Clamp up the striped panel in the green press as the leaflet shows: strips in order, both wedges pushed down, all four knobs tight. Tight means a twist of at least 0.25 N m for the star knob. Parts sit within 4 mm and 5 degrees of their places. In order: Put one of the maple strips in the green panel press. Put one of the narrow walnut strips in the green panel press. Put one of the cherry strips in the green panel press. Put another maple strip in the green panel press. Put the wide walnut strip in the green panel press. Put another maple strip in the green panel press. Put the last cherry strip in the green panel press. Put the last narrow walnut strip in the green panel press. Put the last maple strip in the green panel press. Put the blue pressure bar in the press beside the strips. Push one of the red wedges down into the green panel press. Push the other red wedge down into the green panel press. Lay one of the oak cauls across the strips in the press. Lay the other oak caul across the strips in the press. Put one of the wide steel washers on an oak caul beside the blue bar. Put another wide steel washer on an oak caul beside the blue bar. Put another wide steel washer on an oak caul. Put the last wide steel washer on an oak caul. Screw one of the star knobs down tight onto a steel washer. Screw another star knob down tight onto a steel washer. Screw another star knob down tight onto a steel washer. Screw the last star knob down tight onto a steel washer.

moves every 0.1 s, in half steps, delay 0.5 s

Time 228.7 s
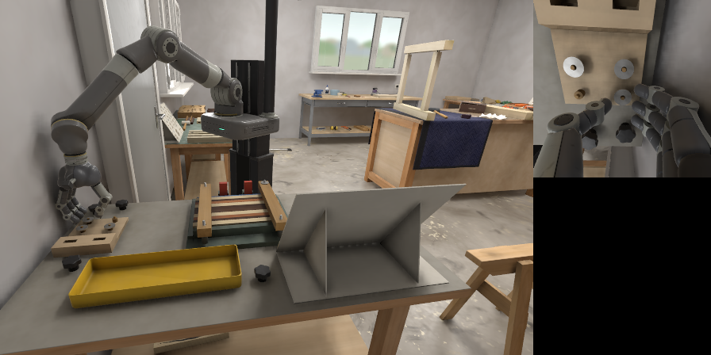C522 R357617446499600500402498482034t500470676i530528678m500527678r470528678e412486501

Rt500505500i500497501m500496500r500495500
hold
R496502501t500505500i500496500m500495500r500495500
Rt500505500i500495500m500496500r500495500
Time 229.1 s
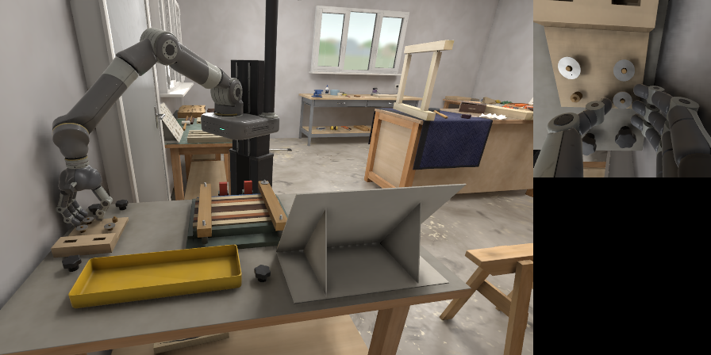C522 R357619446498600499402498481034t500470676i530526677m500527678r470528678e411487501

Rt500505500i500495500m500496500r500495500
Rt500500499i500495500m500495500r500495500
Ri500495500m500501500r500494500
Ri500495500m500501500r500494500
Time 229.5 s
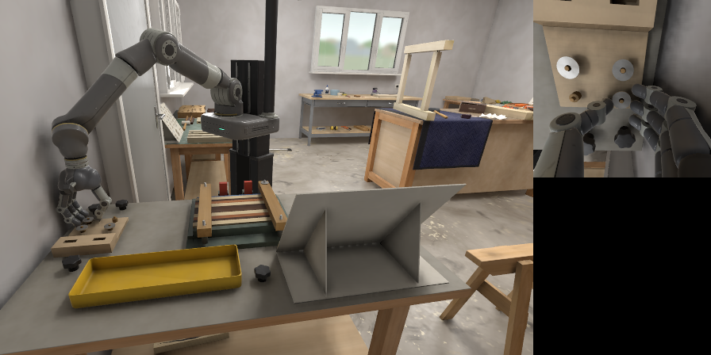C522 R356619446498600499402498481025t500474676i530523678m500523678r470523678e411487501

Ri500495500r500494500
Rt500499501i500498500r500494500
Ri500500499r500494500
Rt500501500i500498500m500499500r500499500
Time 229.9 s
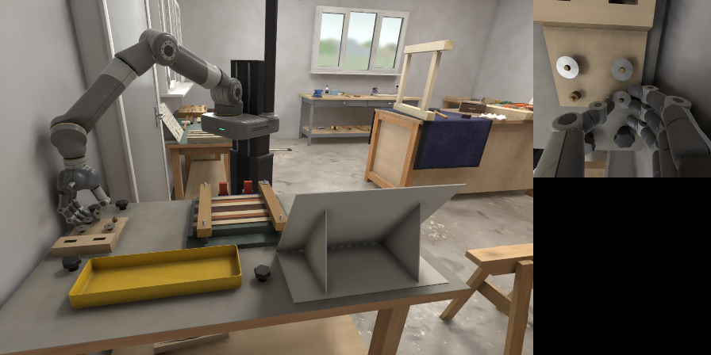C522 R356619446499600500402499481022t500474676i530517678m500520678r470517678e410488501

Rt500503499i500497499m500498499r500500499
hold
Rt500504499i500496499m500497499r500499499
hold
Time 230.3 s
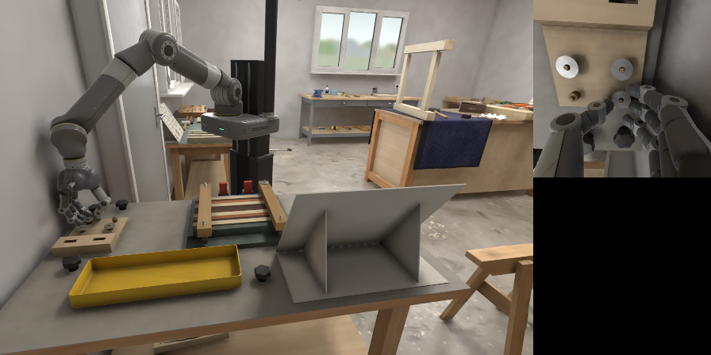C522 R356619446499600500402499481024t500474676i530515678m500521678r470510679e410488501

Rm500498500
hold
hold
R500492500
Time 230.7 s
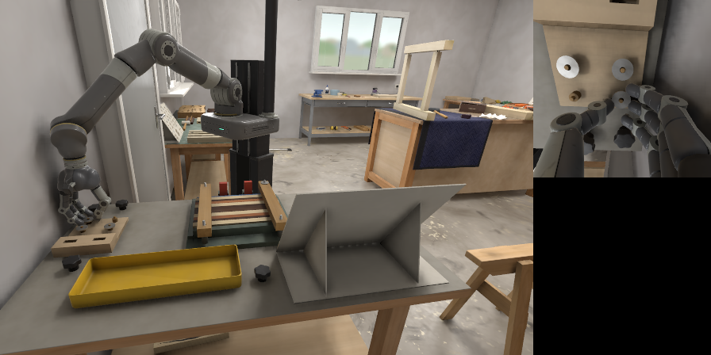C522 R356619446499600500402499481022t500475676i530514678m500520678r470509677e410488501

R501482501
R507470502
R518464508
R545470524
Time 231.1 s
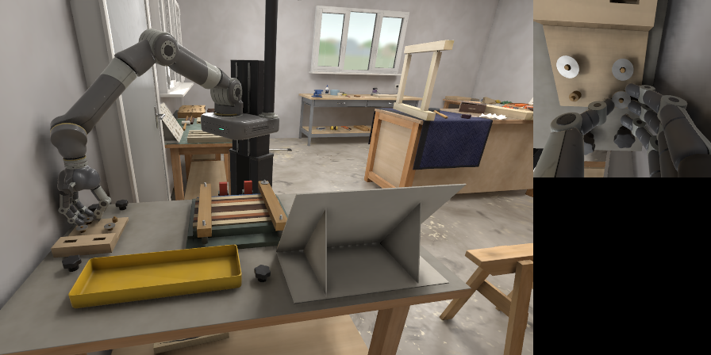C522 R356619446499600500402499481022t500475676i530514678m500520678r470509677e410488501

R573474537
R594474545
R602472548
R603474553
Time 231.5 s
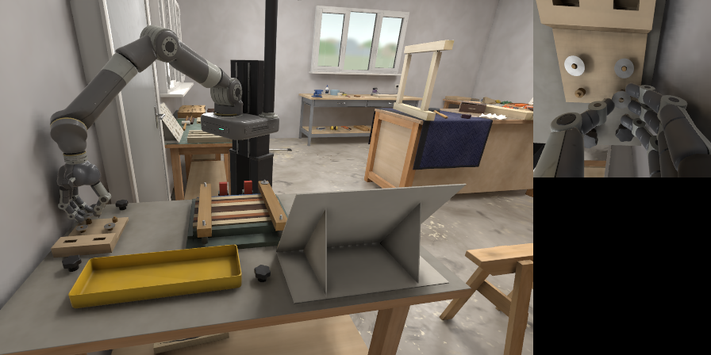C522 R358613447499600500402499481022t500475676i530514679m500520678r470509677e412483503

R603474553
R602472551
R602472551
R603474553
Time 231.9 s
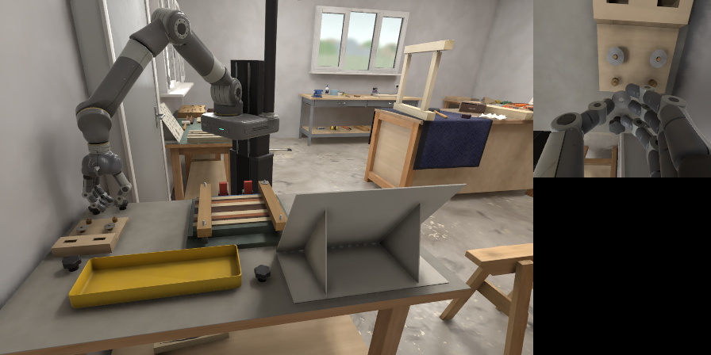C522 R380607458499600499402499481022t500475676i530514679m500520678r470509677e424467509

R605474551
R603472550
R602472551
R602474551503498497500
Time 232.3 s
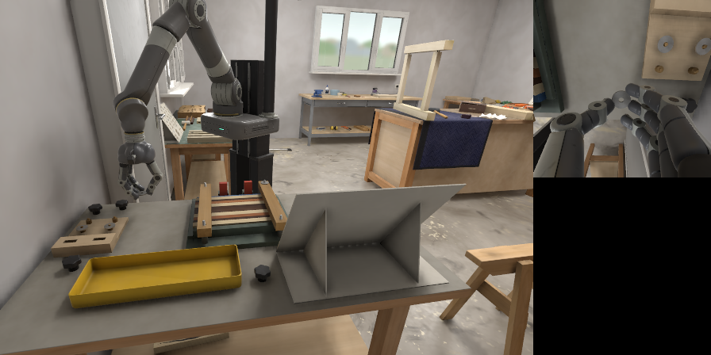C522 R400601468499600499402498481022t500475676i530514679m500520678r470509677e437454518

R600474550
R578480540
R554486527
R532492515t500503499
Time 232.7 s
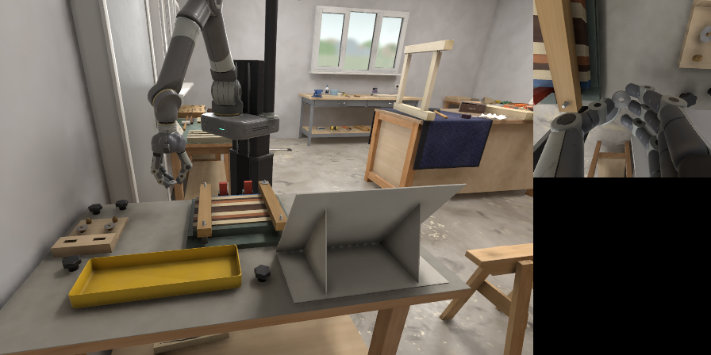C522 R427594482499600499402499481022t500475676i530514679m500520678r470509677e449444530

R517496507t500502499i500497499
R507498502
hold
R500500500
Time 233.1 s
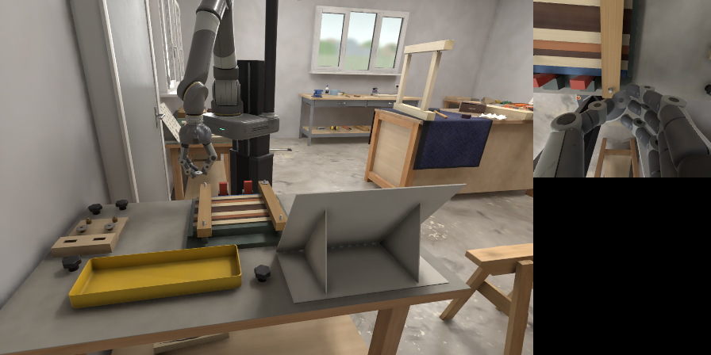C522 R442590490499600500402499480022t500475676i530514679m500520678r470509677e457438541

hold
hold
hold
hold
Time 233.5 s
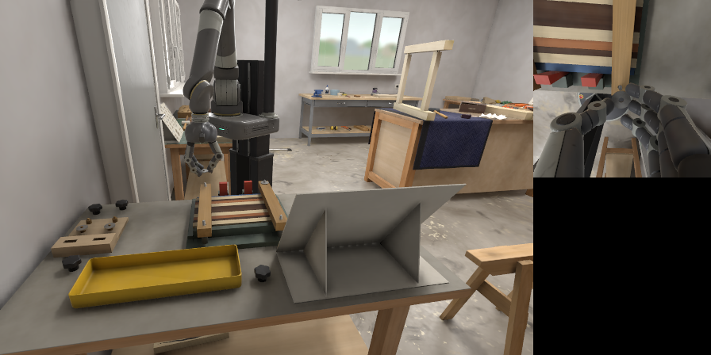C522 R444590490500600500402500480022t500475675i530514679m500520678r470509677e457438542

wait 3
R501526499500500503500
R503552497
R503552497
R501538499499502501500t500503499
R500524503
R501516501t500504499
R499508499t500503500
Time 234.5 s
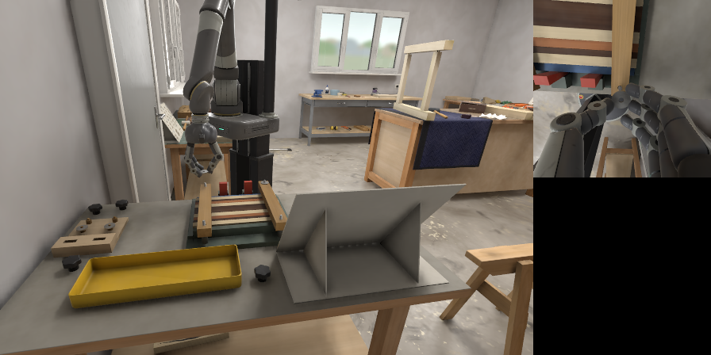C522 R444596490499600500402499480022t500475675i530514679m500520678r470509677e458440536

R500504500
hold
Rt500504499
Rt500503499i500499500
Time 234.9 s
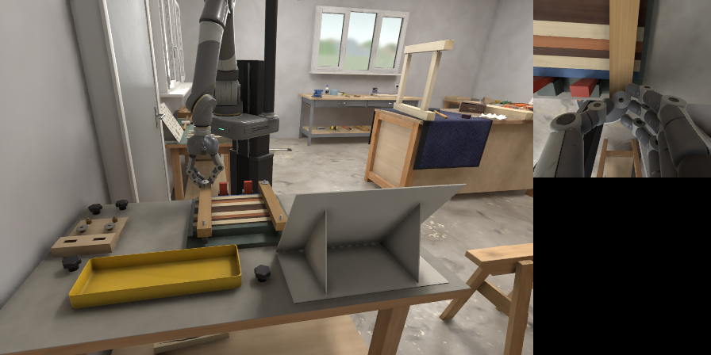C522 R444602490498600500402498481022t500475675i530513678m500520678r470509677e458443530

Rt500501500m500499500
Rt500499500i500501500m500501500r500501500
Rt500498500i500502500m500502500r500503500
Rt500497500i500504500m500504500r500504500
